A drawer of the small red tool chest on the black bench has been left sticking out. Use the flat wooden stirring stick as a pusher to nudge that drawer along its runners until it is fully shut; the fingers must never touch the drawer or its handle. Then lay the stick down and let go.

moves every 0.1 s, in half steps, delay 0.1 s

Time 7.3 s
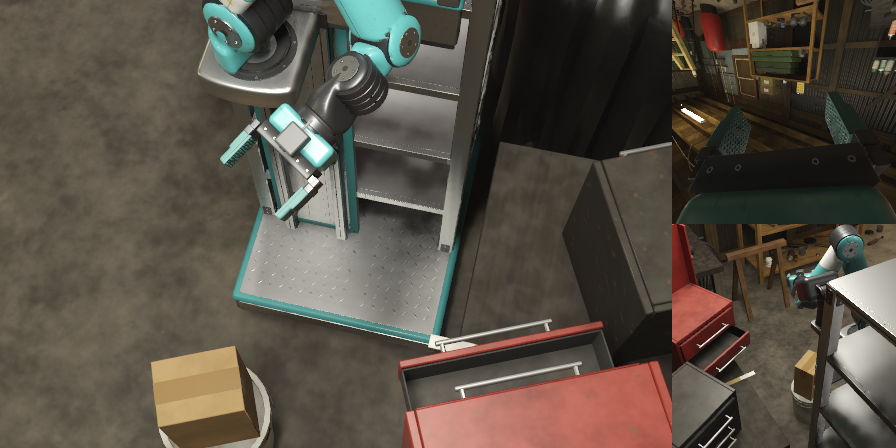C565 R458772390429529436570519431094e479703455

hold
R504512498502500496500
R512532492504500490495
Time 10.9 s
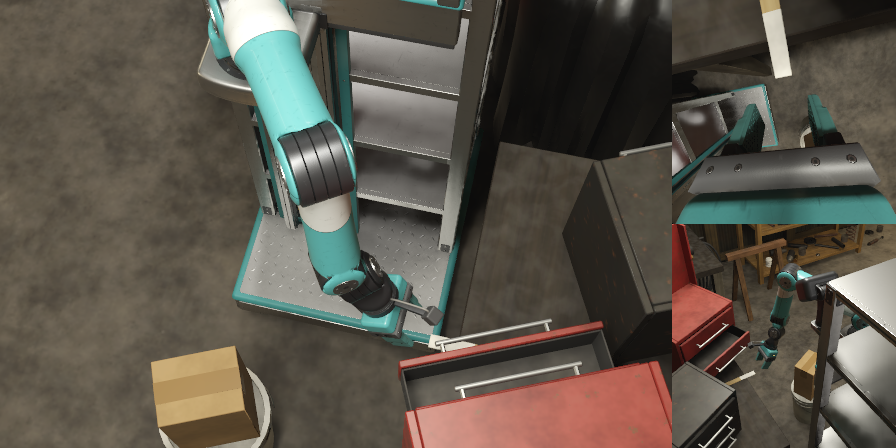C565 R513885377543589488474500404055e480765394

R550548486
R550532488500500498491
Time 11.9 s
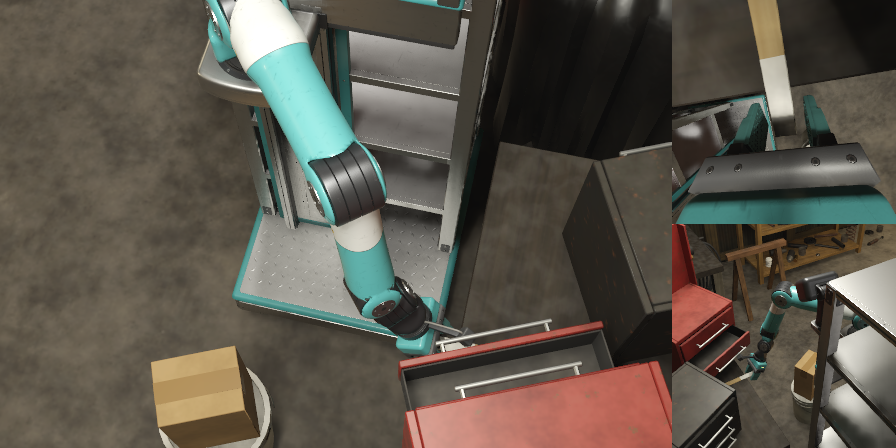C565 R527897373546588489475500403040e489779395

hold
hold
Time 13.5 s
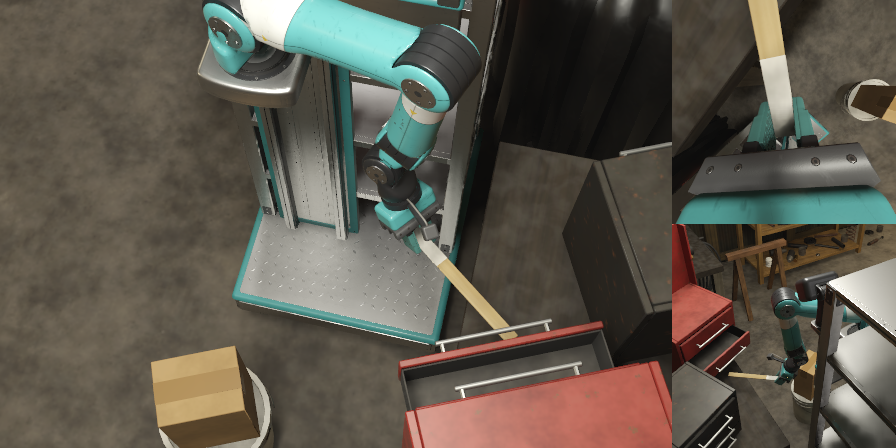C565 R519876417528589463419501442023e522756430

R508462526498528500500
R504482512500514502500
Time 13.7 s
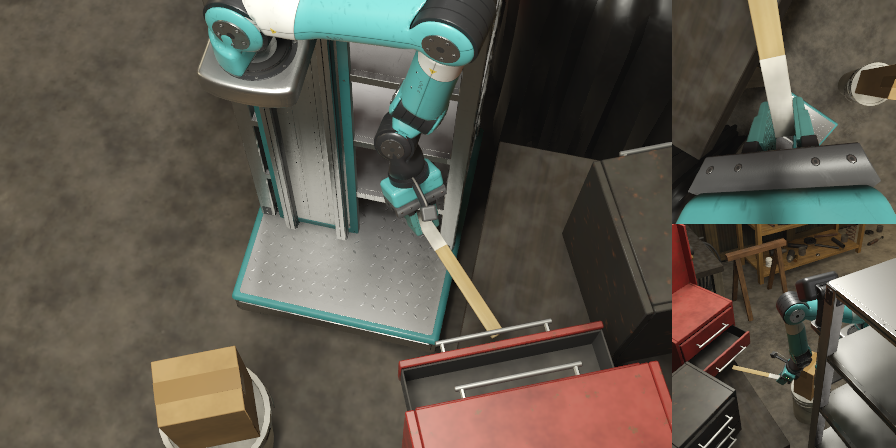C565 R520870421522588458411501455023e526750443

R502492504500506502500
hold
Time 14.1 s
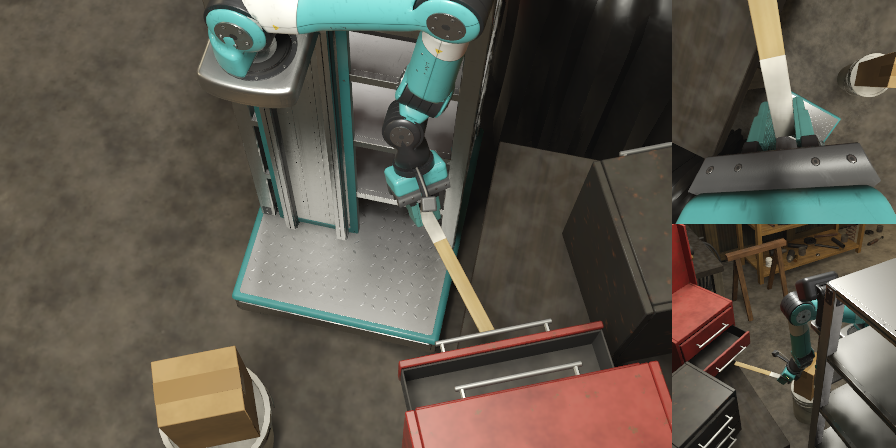C565 R520867423518588457408500461023e527748447

R508502466
R510500452
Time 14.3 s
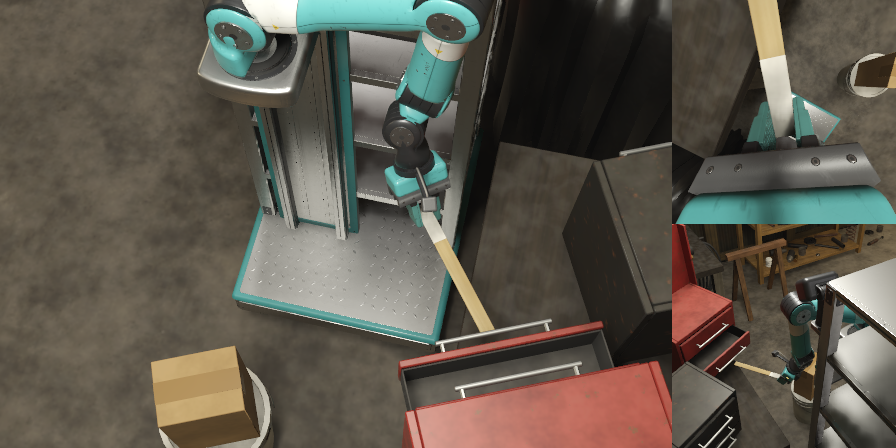C565 R521867422518588457408500460023e526748446

R510498450
R512498444
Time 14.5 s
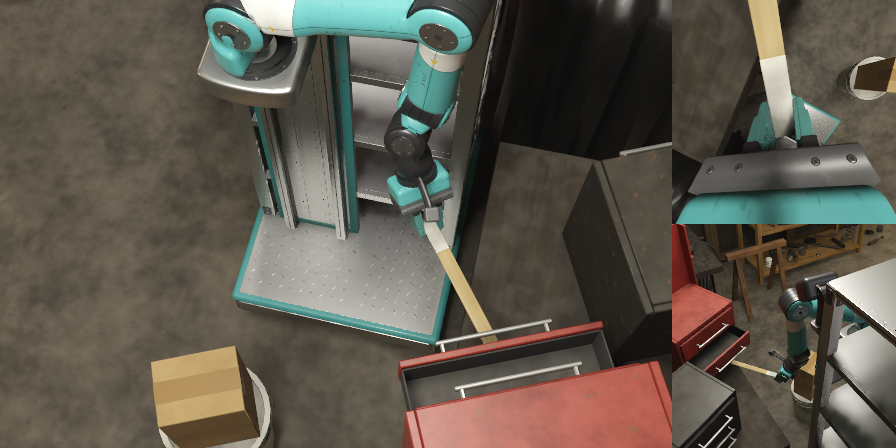C565 R522868417518588457408500460023e524747441

R514498436
R514500432
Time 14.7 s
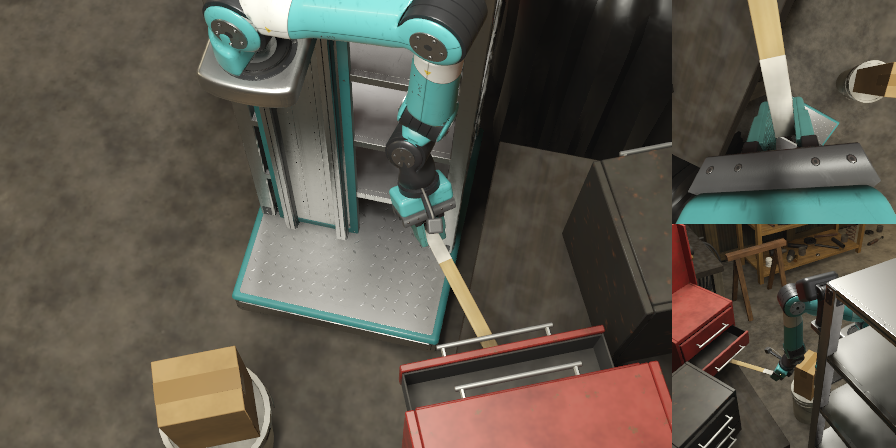C565 R523867412518589457408500460023e521746436

R514500434
R512500436
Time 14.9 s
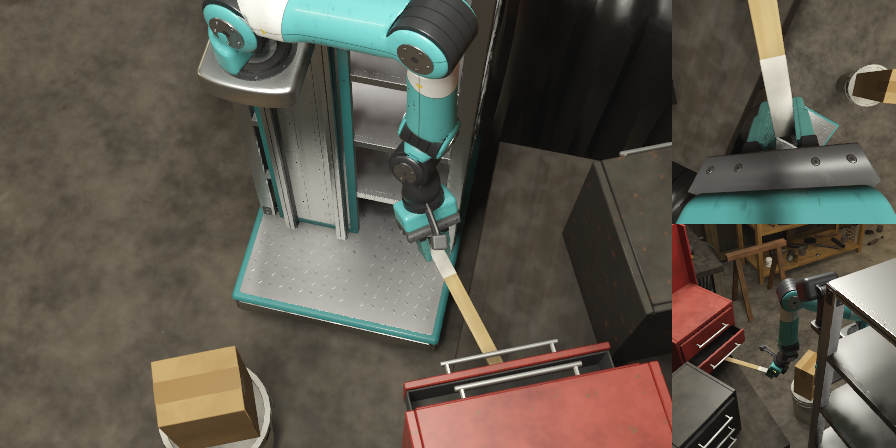C565 R524867407518589458408500460023e518746431

R512498440
R508498456
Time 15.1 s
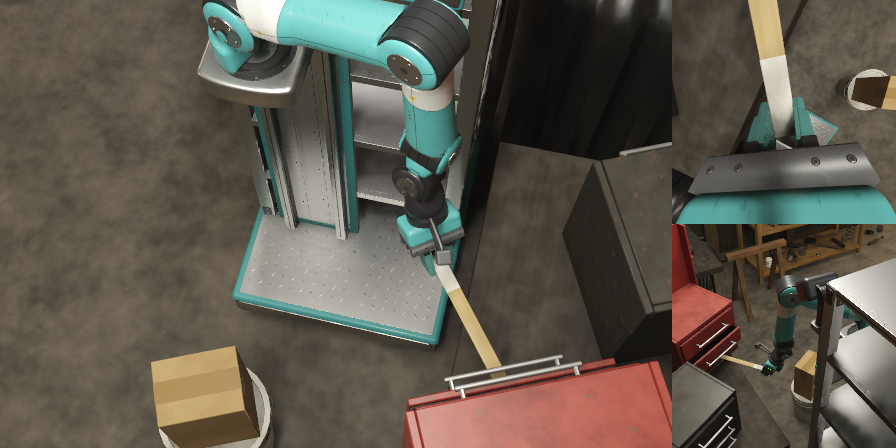C565 R525868398518589458408500460023e515746427

R506498468
R506500474
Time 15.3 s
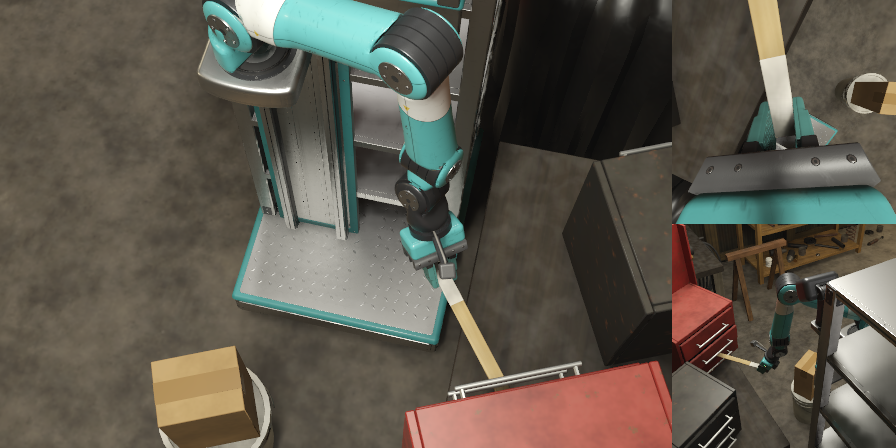C565 R526867394518589458408500460023e513746424

R504500478
R502500488
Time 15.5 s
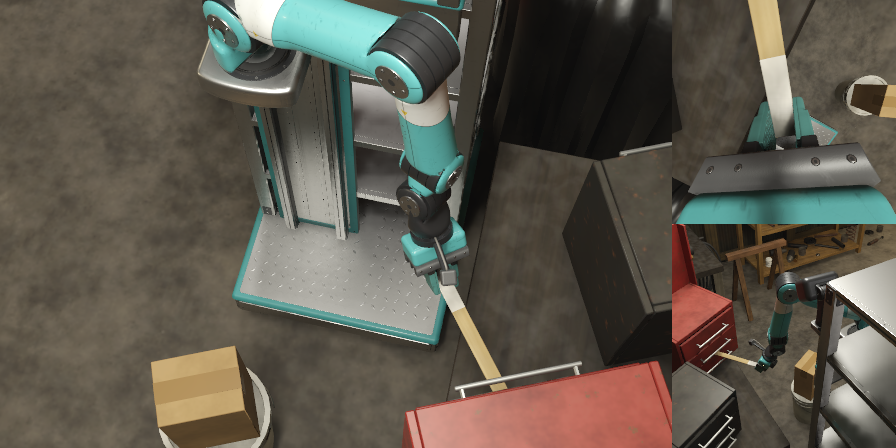C565 R527867391518588457408500460023e512746423

hold
hold
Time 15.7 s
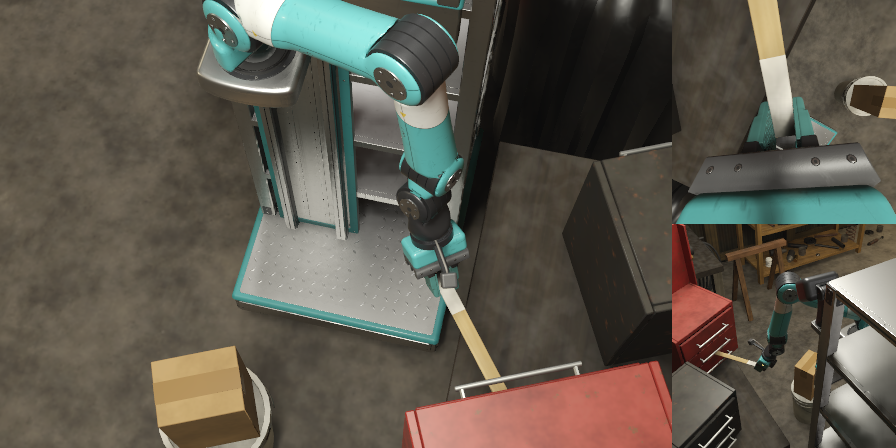C565 R527868390518589457408500460023e512747422

R502500508498492498500
R498502522498482498500
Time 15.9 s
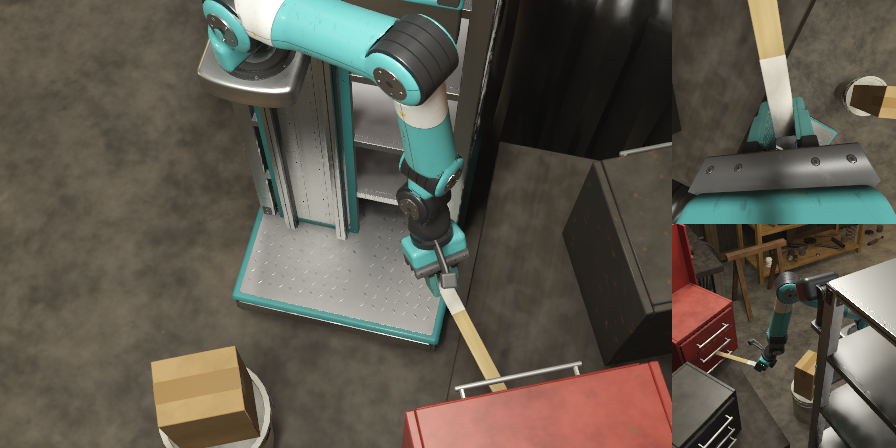C565 R527867390518589457408500460023e512746422

R492510520500468500500
R492516498502458500500
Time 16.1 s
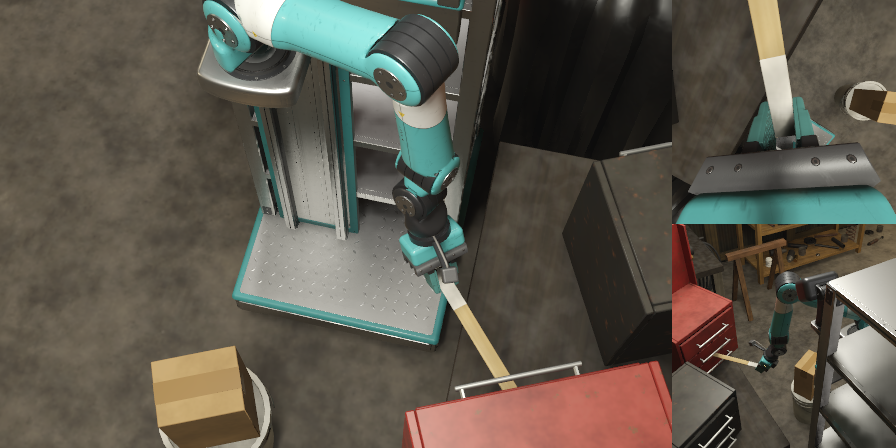C565 R526868393522588458412500452023e512746422

R492522478502452500500
R494524470500452500500
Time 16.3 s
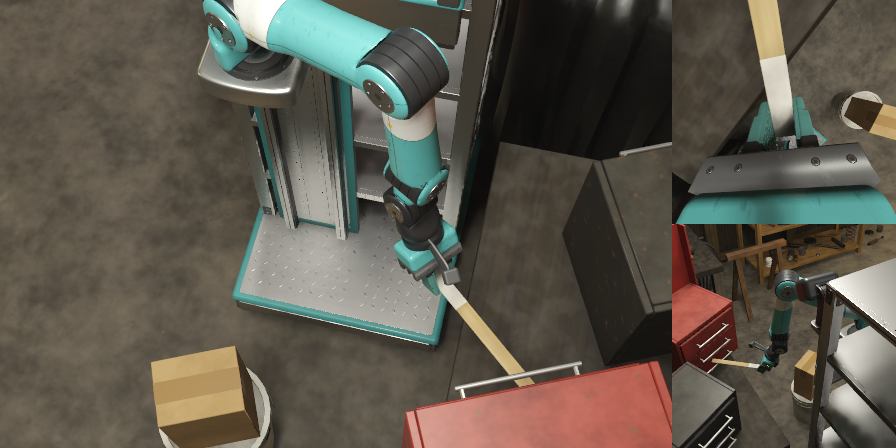C565 R526869392527588462418500442023e508747418

R494532464500452500500
R494540460500450498500
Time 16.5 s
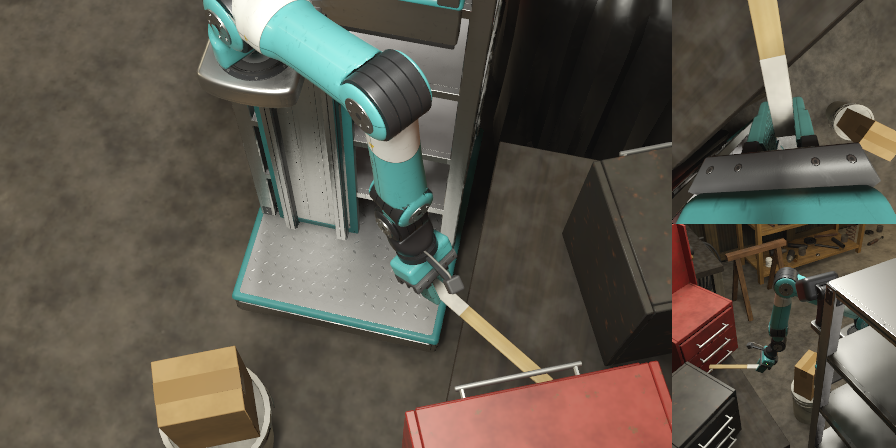C565 R525872389533588467429499429023e503750412

R494552454500450498500
R496562450500450500500
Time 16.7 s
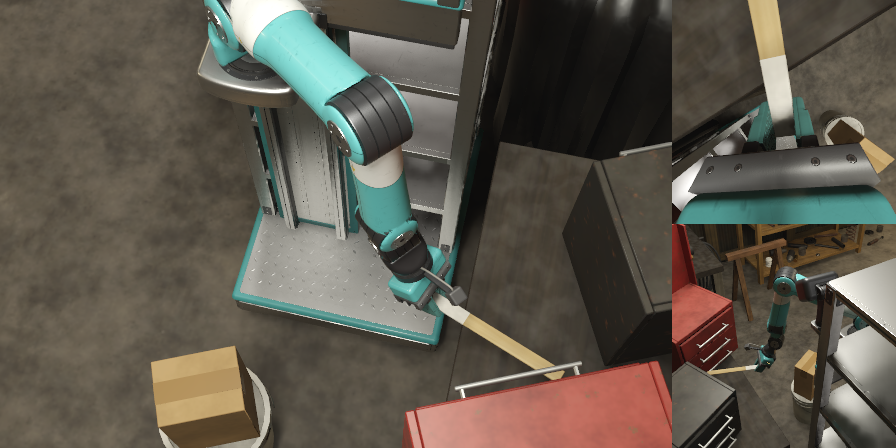C565 R524877384539588475447500415023e497754405

R500568450500456500500
R504564456500464500500
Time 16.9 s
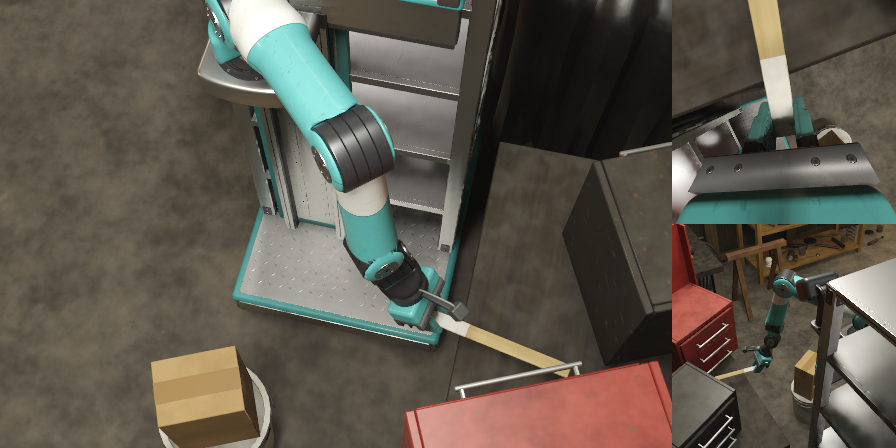C565 R524884379543588482462500407023e492762399

R510558470500476500500
R514548484
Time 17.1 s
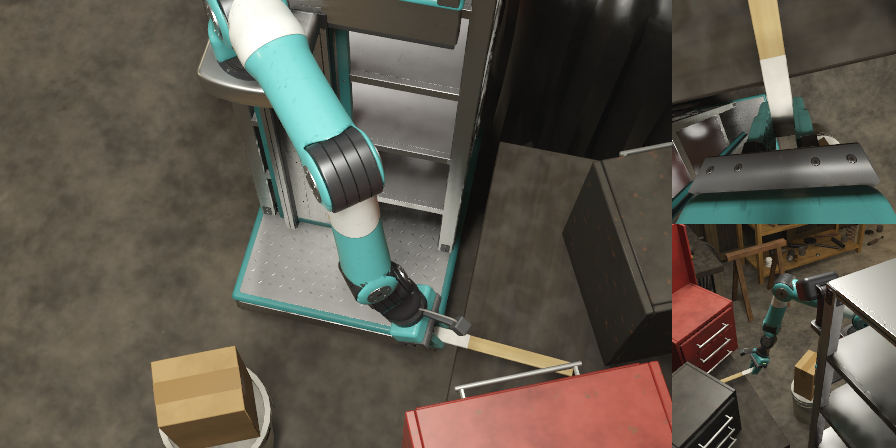C565 R525889375545588486471500404023e489770396

R510536496
R504524500
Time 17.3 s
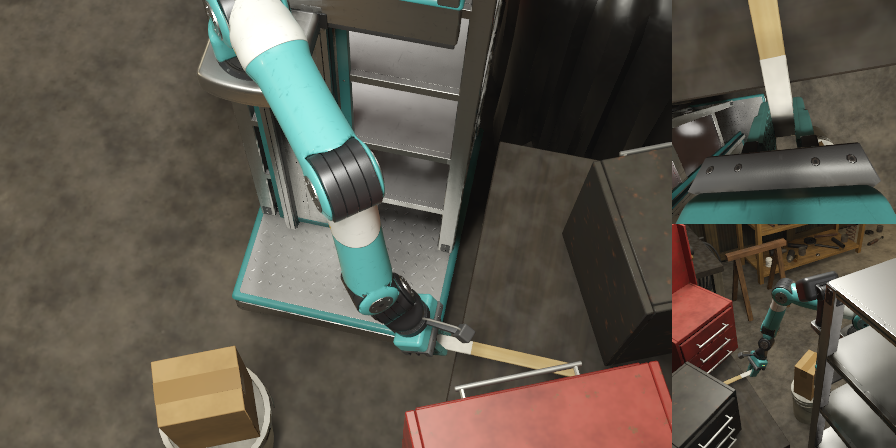C565 R526895373545588488475500403023e488776395

R500512500
hold
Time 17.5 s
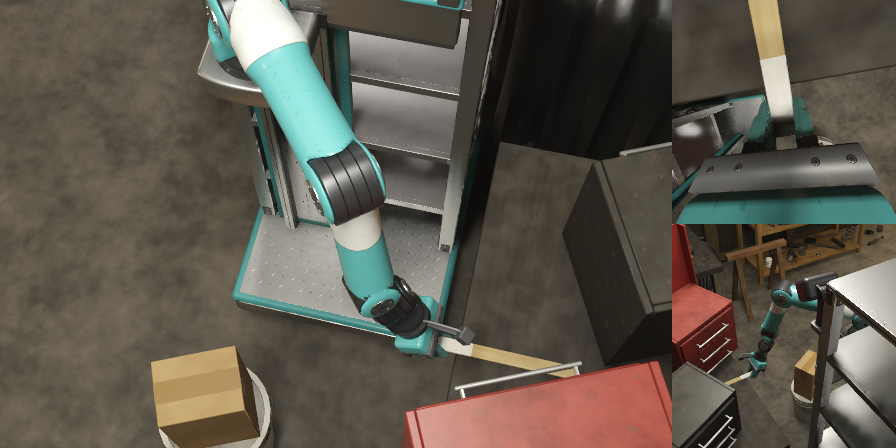C565 R526897373545588488475500403023e489779395

hold
hold
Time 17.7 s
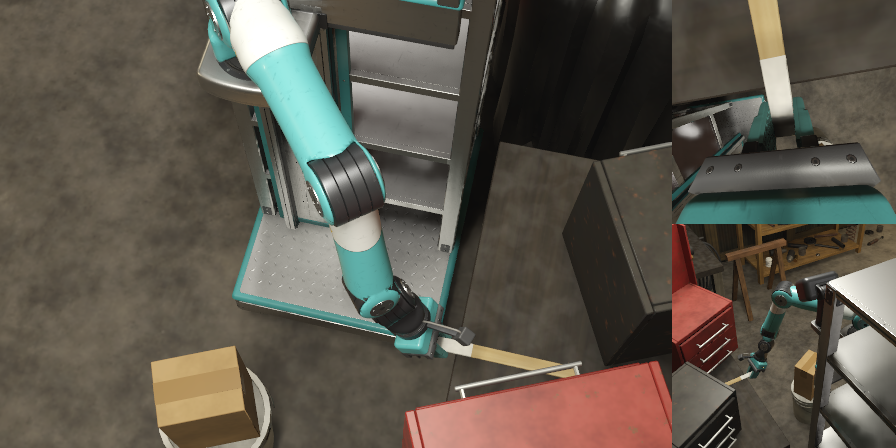C565 R526897373546588488475500403023e489779395

R500500500500500500533
hold
hold
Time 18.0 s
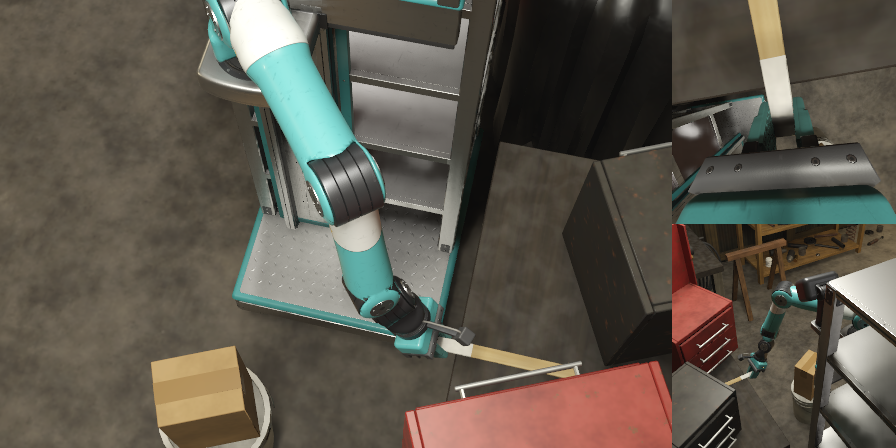C565 R526897373546588488475500403027e489779395

hold
hold
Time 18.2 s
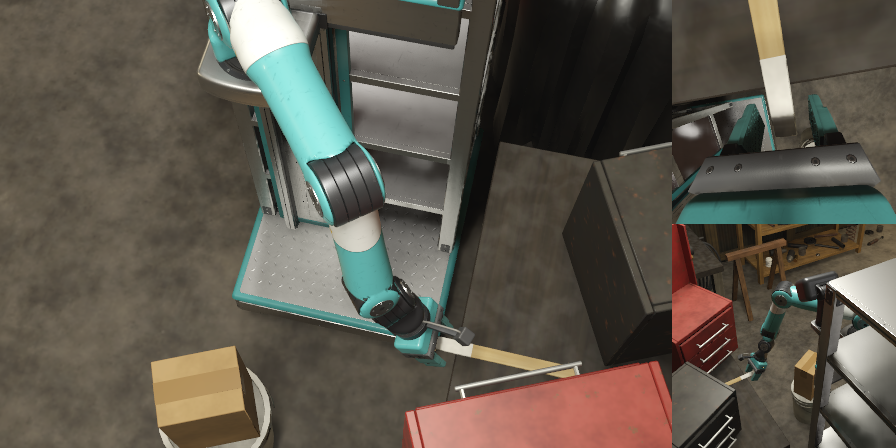C565 R526898373546588488475500403056e489779395

hold
R494490502
R484470504
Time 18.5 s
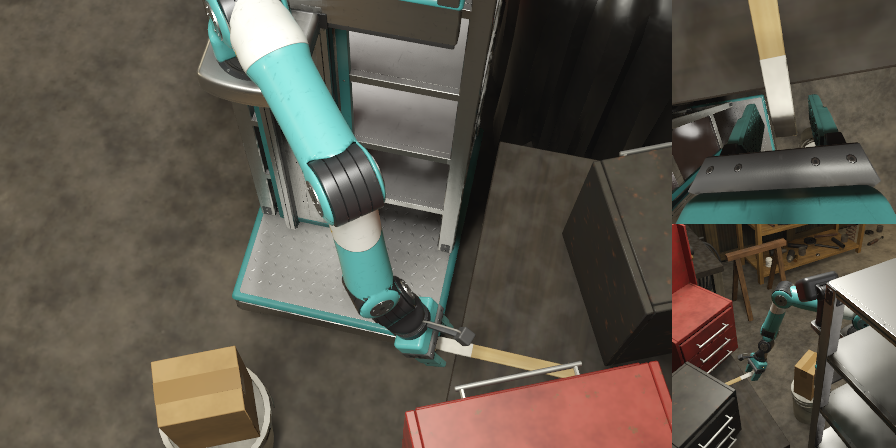C565 R526898373546588488475500403056e489779395

R472444506502504502500
R460424508502510504500
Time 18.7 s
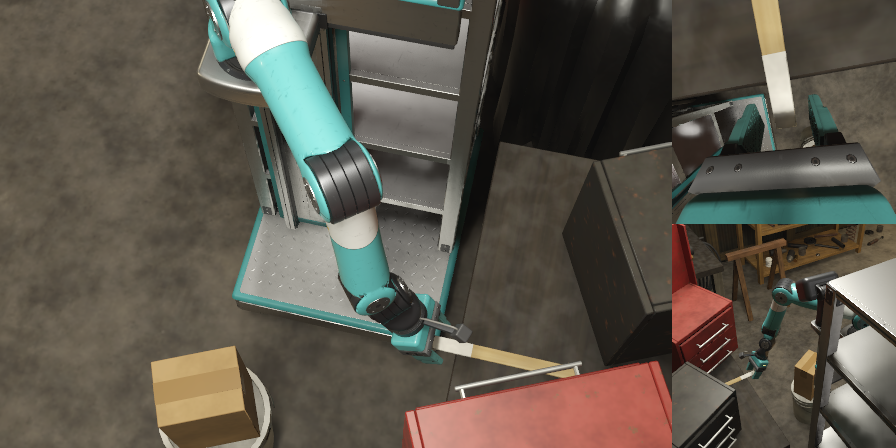C565 R524894374545588488475500403056e488777395

R450410510502516504500
R444404512504522506500
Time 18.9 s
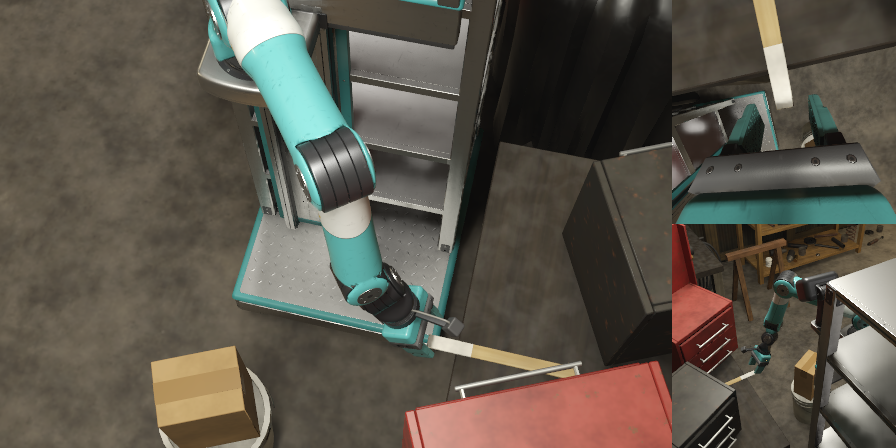C565 R521887375544589487472500404056e486768395

R442400512504528508500
R444402512504528508500
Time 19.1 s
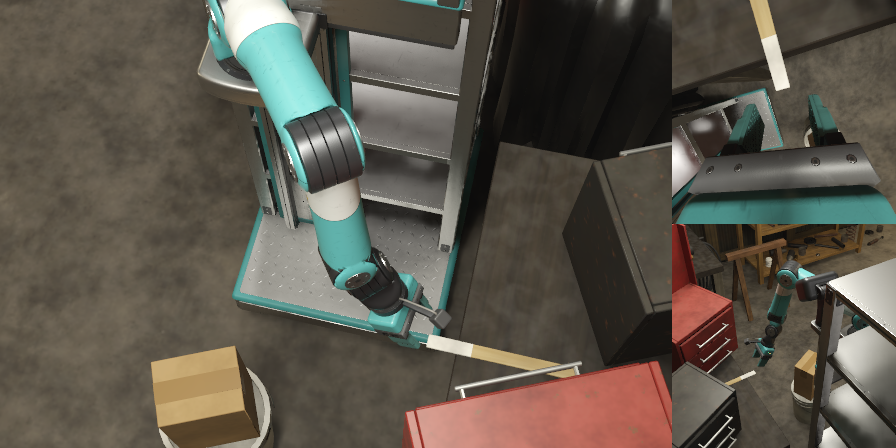C565 R514875376541590484463500407056e483757397

R444404512504528508500
R446410512504526508500
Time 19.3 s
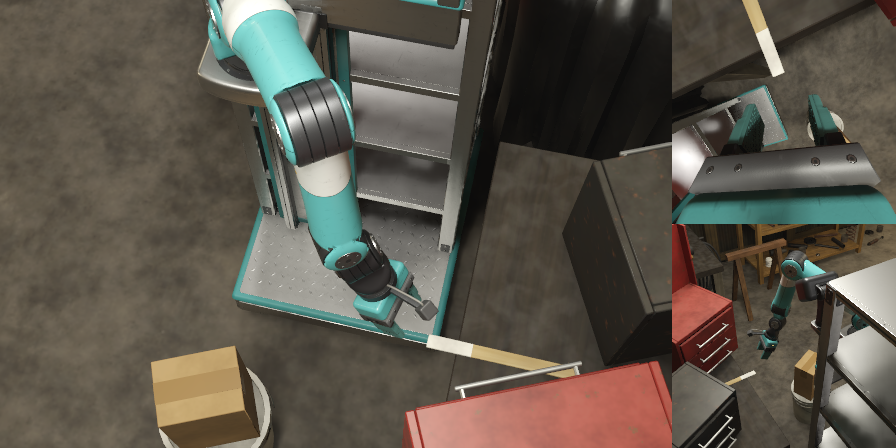C565 R508865378537591481454500411056e480746400

R452420510504524506500
R466442508502518504500
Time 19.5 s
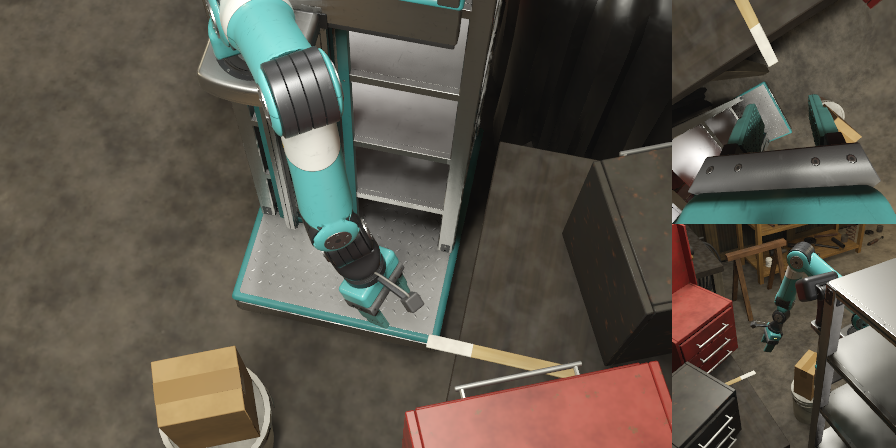C565 R504857378533592480447500415056e477736405

R478464504502512504500
R490484502
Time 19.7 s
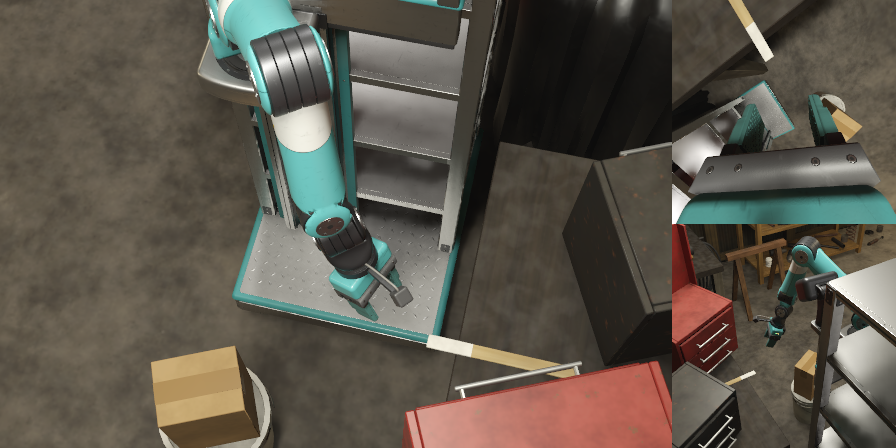C565 R499850380530593478441500419056e474730409

hold
hold
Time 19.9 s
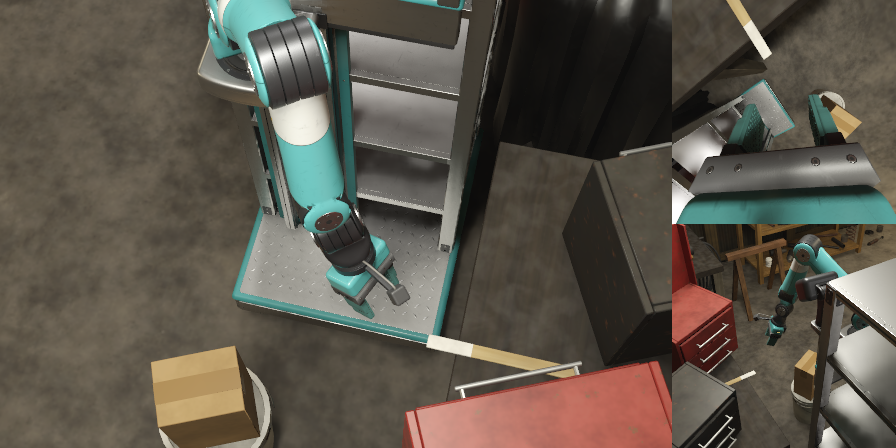C565 R499849380529593478440500420056e474728410

hold
hold
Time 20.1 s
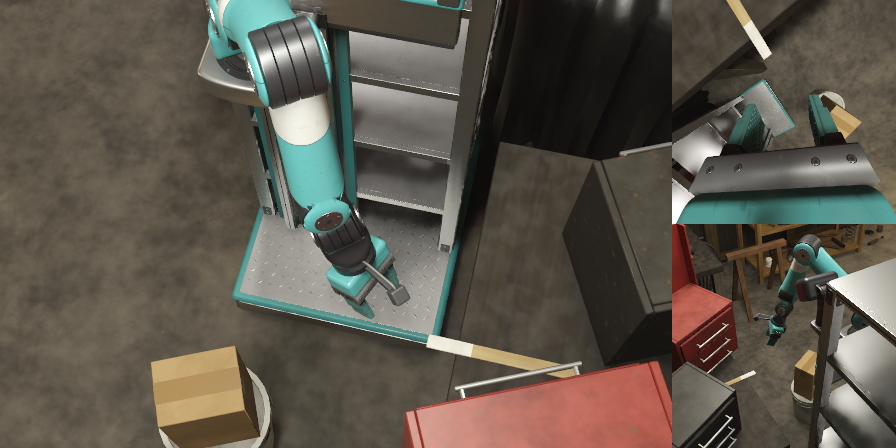C565 R499849380529593478440500420056e473728410

hold
hold
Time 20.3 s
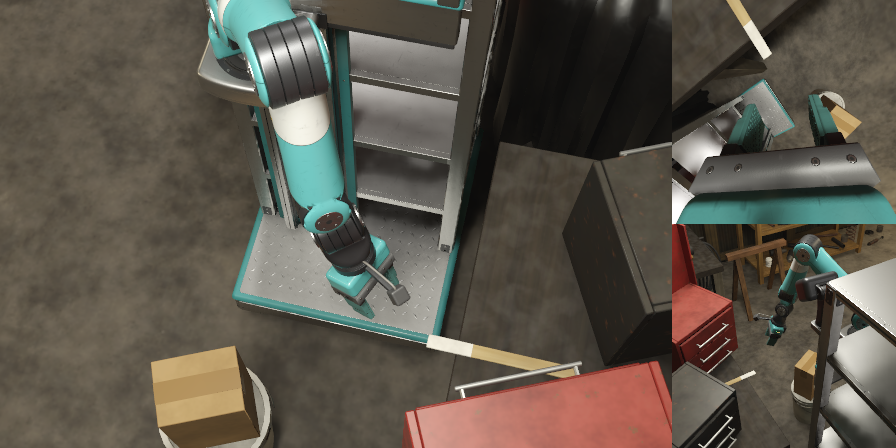C565 R499849380529593478440500420056e474728410

hold
hold
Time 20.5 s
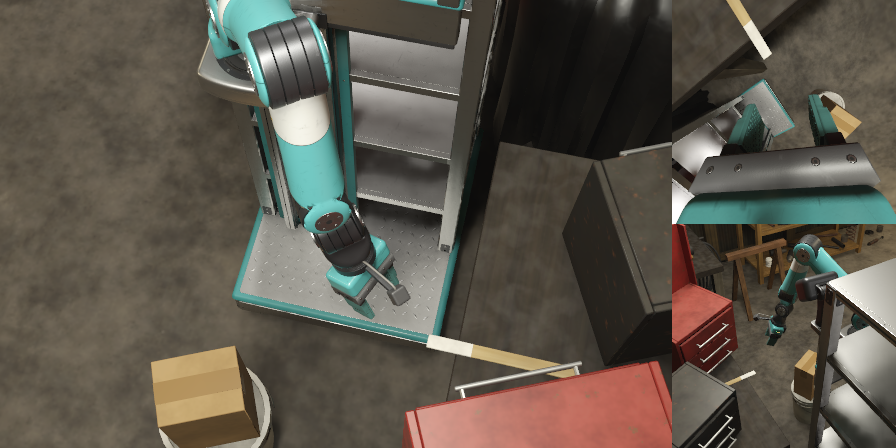C565 R499849380529593478440500420056e474728410

hold
hold
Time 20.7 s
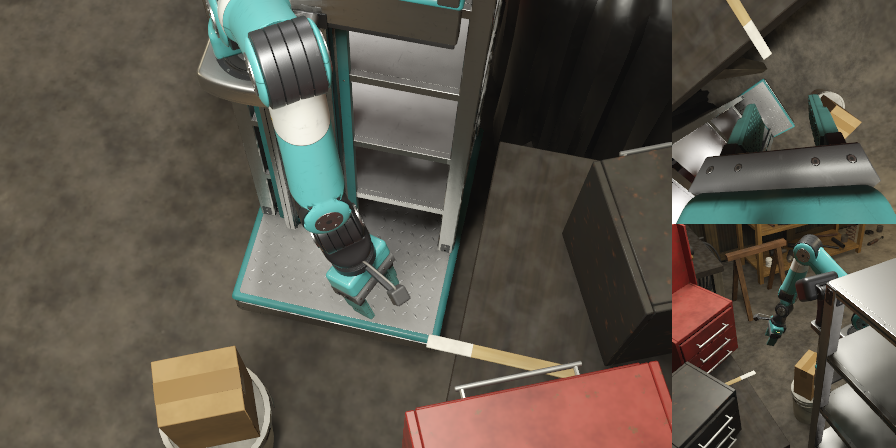C565 R499849380529593478440500420056e474728410

done
